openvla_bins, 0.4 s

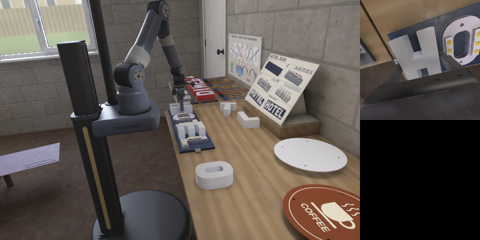R 3 -87 1493, 7 92 38, 15 37 -92, 99. Base. Camera 540, -7 -92 -38

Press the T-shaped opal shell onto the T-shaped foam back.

128 118 124 128 128 128 228 128 128 128
